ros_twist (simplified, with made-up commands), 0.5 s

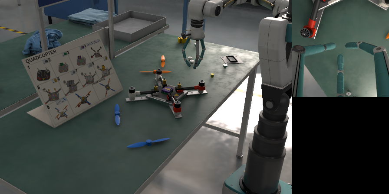R 448 -1 106, 0 1 -100, 77 -64 0, 28, tips 0 -20 199, 18 11 199, -18 10 200. Base. Camera -512 1300 817, 62 -62 -49, -71 -71 0

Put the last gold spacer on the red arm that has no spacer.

twist: {linear: {x: -0.032, y: -0.214, z: -0.056}, angular: {x: 0.00, y: 0.00, z: 0.00}}
gripper: {position: 0.028}
thumb: {thumb_x: 0.000, thumb_y: 0.000, thumb_z: 0.000}
index: {index_x: 0.000, index_y: 0.000, index_z: 0.000}
middle: {middle_x: 0.000, middle_y: 0.000, middle_z: 0.000}
cmd_vel: {linear: {x: 0.000, y: 0.000}, angular: {z: 0.000}}
